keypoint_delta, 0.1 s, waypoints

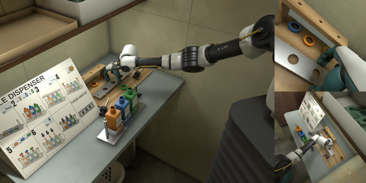R -132 777 1043, 0 100 0, -84 0 55, 57, tips 15 11 124, 24 82 125, 6 83 125, -10 40 66, -21 39 60. Base. Camera 808, 0 63 77, 100 0 0

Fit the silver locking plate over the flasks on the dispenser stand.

R501503499502501498494500503t500499500i500500500m500500500r500500500l501500500 B500500500
